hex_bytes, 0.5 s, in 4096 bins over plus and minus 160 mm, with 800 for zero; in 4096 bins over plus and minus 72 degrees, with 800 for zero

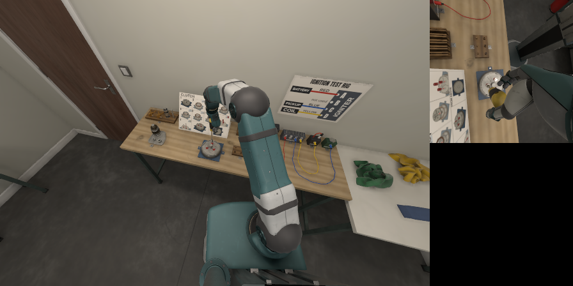R -18 648 625, -29 80 53, 38 60 -70, 63, tips 15 7 124, 25 82 126, 7 88 126. Base. Head 1 54. Camera 925, 0 81 59, 100 0 0

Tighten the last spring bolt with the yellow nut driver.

8207F68047FF5D25174EC8008008008008008007FD7F4803800800800800800
